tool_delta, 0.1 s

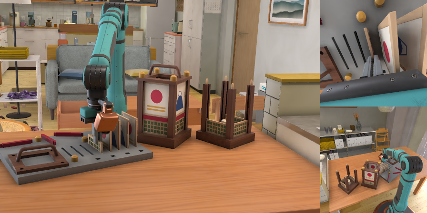R -204 454 1351, 1 100 5, 84 -3 54, 5. Camera 519, 1 24 97, 100 -3 0

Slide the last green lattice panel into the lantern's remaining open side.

R500500494500500500499
